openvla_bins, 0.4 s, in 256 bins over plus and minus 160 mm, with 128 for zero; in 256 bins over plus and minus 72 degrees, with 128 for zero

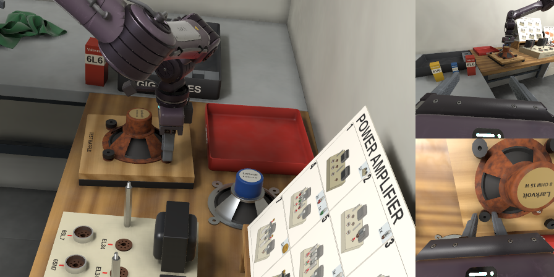R -87 25 1410, -10 84 53, -10 -54 84, 30. L -566 -321 1678, 91 39 -16, -36 54 -76, 110. Base. Camera 840, 10 -84 -53

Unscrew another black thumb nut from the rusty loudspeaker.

129 128 128 128 131 129 38 128 128 128 128 128 128 255 128 128 128
